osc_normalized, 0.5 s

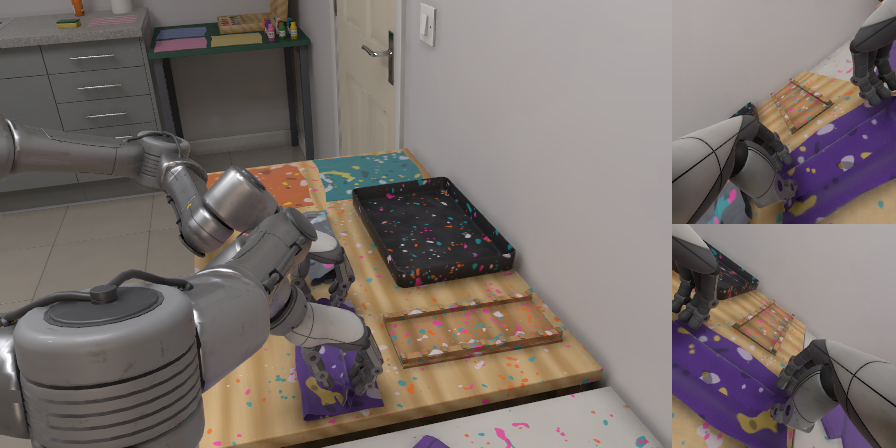R 642 -103 836, 5 1 -100, 100 -6 5, 22, tips 15 32 134, 25 70 135, 6 70 135, -11 71 131. L 653 76 837, 5 -2 -100, -100 6 -5, 21, tips 15 -32 134, 25 -69 136, 7 -69 135, -11 -70 131. Base. Camera 522 -700 1427, 17 85 -49, 97 -22 -4

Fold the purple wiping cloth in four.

[-0.020, 0.002, 0.093, -0.008, -0.125, 0.001, 0.36, -0.009, -0.034, 0.000, 0.000, 0.037, 0.000, 0.000, 0.036, 0.000, 0.000, 0.036, 0.000, -0.018, 0.005, 0.092, -0.006, -0.112, -0.001, 0.36, -0.005, 0.031, 0.001, 0.000, -0.032, 0.001, 0.000, -0.041, 0.000, 0.000, -0.033, 0.000, 0.000, 0.000, 0.000]
